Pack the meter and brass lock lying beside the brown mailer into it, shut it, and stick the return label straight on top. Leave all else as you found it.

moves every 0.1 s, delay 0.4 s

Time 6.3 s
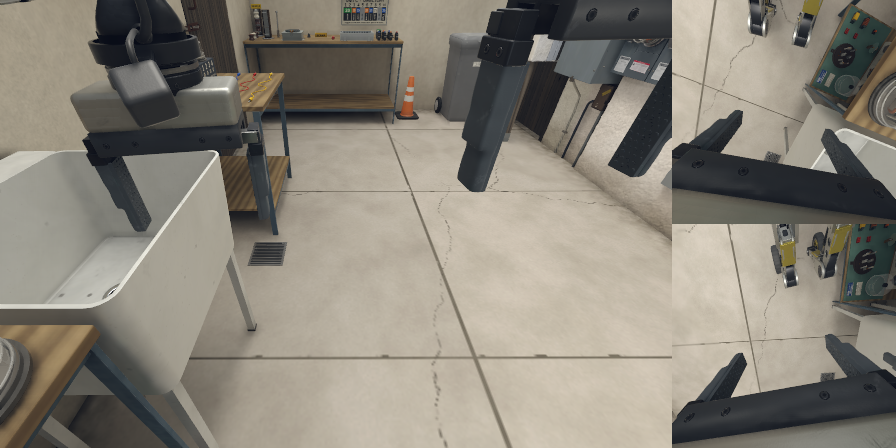C538 R537530293500600500401500483110e604493269 L465552309500600500401500483110e404508274

B500500560
L499500500 B500500565
B500500570
B500500574
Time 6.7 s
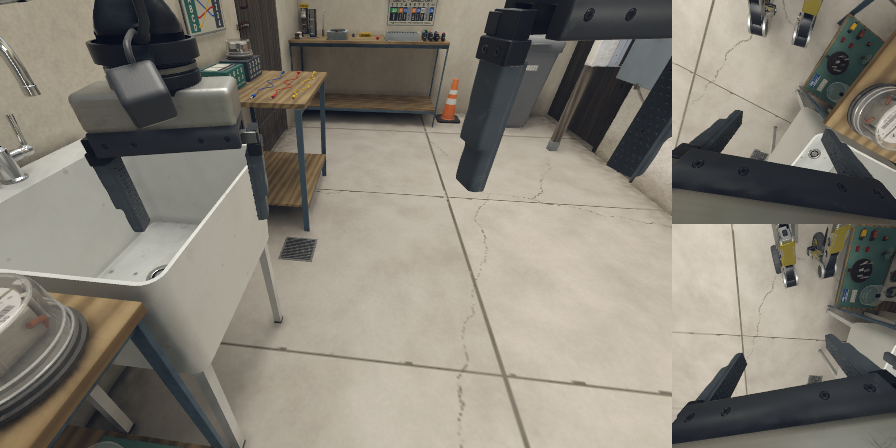C538 R537530293500600500401500483110e604493268 L465552309500600500401500483110e405509274

B500500577
R499500500 B500500579
B500500582
B500500583
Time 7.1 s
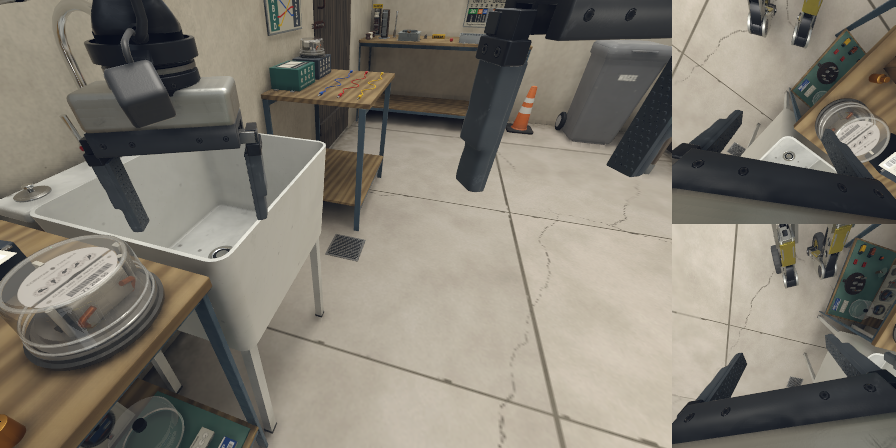C538 R537530293500600500401500483110e604493267 L465552309500600500401500483110e405509275

B500500584
B500500583
B500500582
B500500581
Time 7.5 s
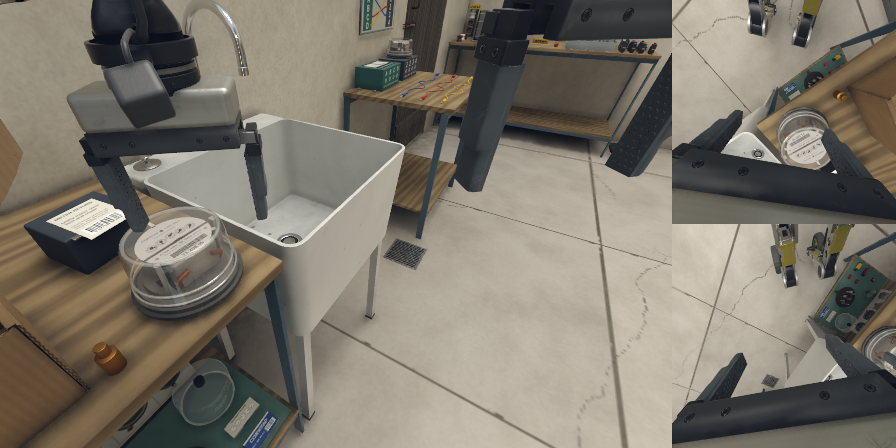C538 R536530293500600500401500483110e604493267 L465552309500600500401500483110e405509275

B500500579
B500500575
B500500571
B500500567
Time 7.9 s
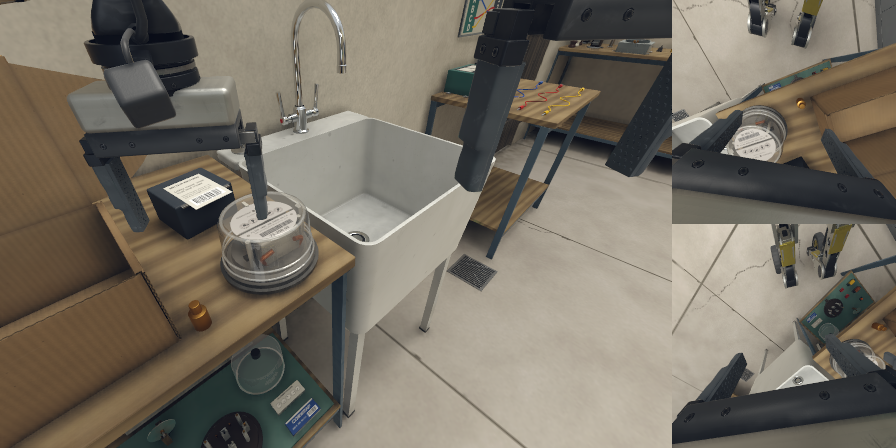C538 R536530293500600500401500483110e604493267 L465552309500600500401500483110e405509275

B500500562
R501500500 B500500556
B500500551
B500500544
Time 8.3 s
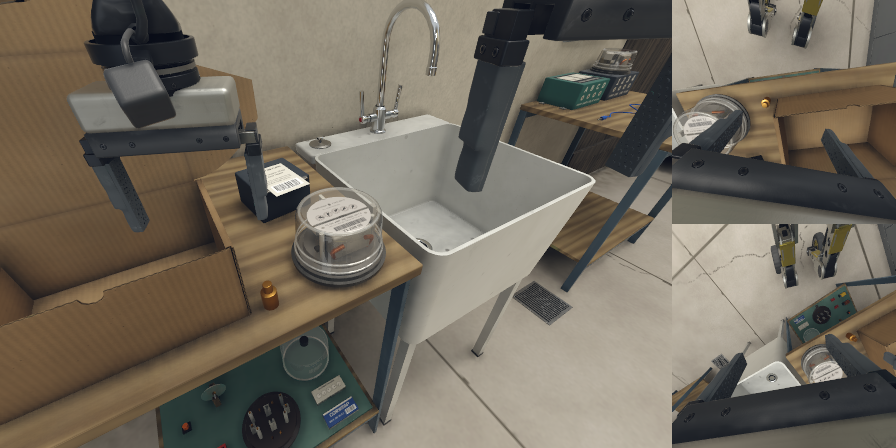C538 R536530293500600500401500483110e604493268 L465552309500600500401500483110e405509275

B500500537
L501500500 B500500530
B500500523
B500500515
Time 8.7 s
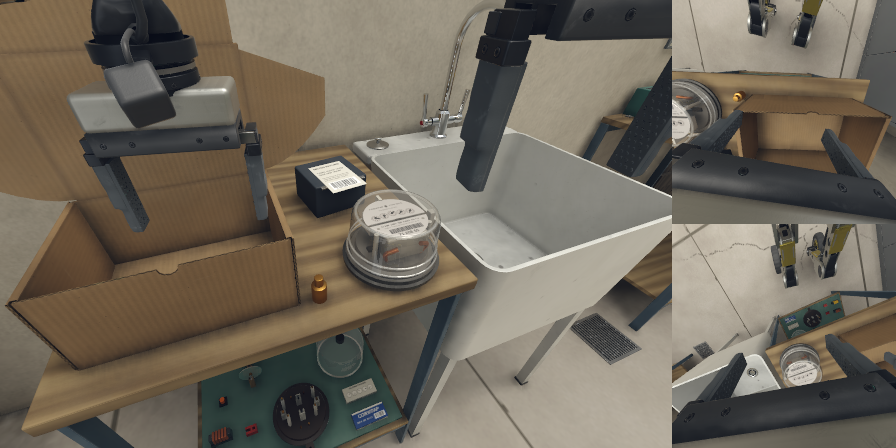C538 R537530293500600500401500483110e604493268 L465552309500600500401500483110e404509274

R501500499 L501500501 B500500507
hold
hold
hold
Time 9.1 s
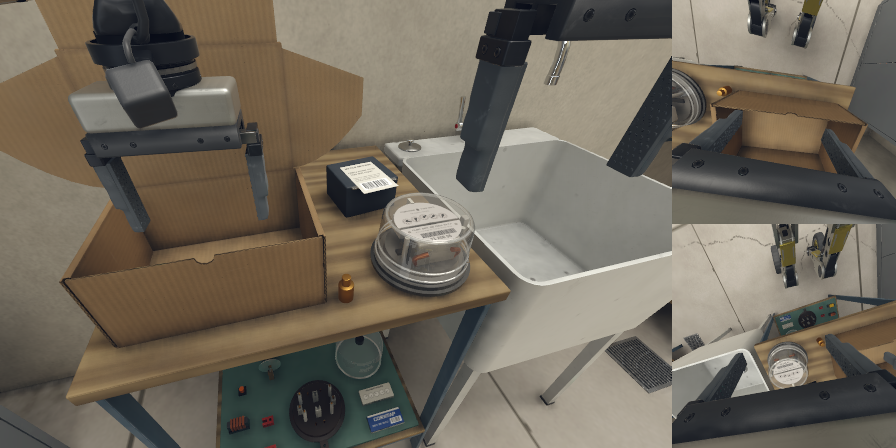C538 R537530293500600500401500483110e603493270 L465552309500600500401500483110e404509273

hold
R503503505499504501500 L507502502501495501460
R507507512497510502500 L515503504502488502460
R513513522495517503500 L527506508503479503460
R517518531494523504500 L536508511504472504476
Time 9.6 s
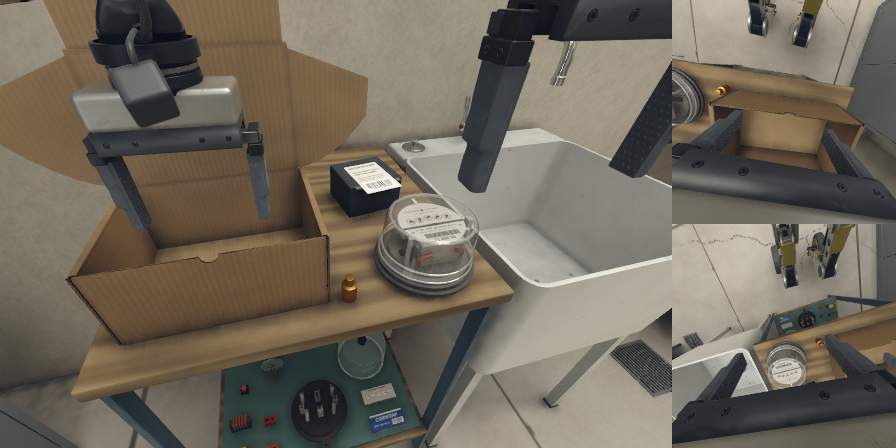C538 R537530292500600500401500483110e603493270 L465552309500600500401500483110e404509273

R519521536493527505500e509516504 L543510512504467505500
R520521538492530505500e508515504 L546510512505464506500
R521521539492531505500e506515506 L547511512505463506500
R521522539492530505500e505514507 L547511512505463505500
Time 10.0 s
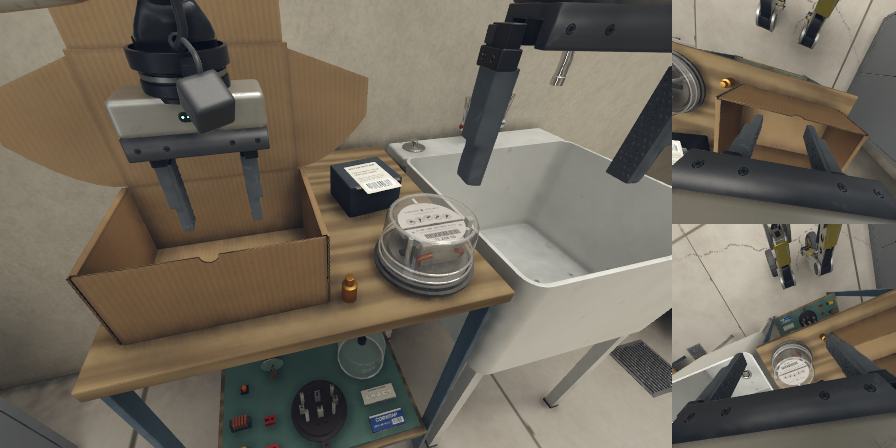C538 R540533298497600496400497497110e605496271 L472553311497600503406498466056e410507276

R520522540492530505500e503512507 L546511512506463505500
R520522540492530505500e501515510 L542513511506464505500
R520522541493530505500e501518512 L532519508505468505500
R520521541493530505500 L520524506504474504500
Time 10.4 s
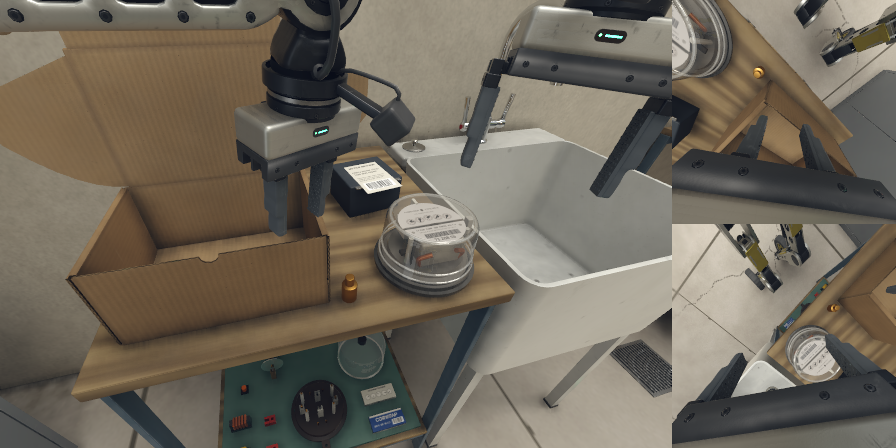C538 R548542314486598487409492540110e608503274 L491558316486599505435495424046e433503282

R518520539493529505500e497516513 L507523503503484502500
R517518535493526505500 L499519501501492501500
R512513527495519504500 L498511501
R508508517498512502500 L500504500
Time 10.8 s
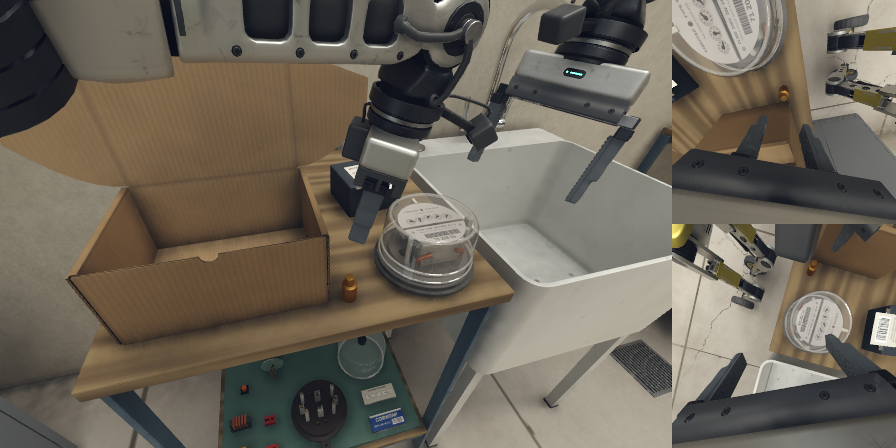C538 R557552331472595485436494577110e609510278 L508564320476597502483498401046e459507284

R503504508499506500500
R501501502500502500500 L499500500
hold
L500500500
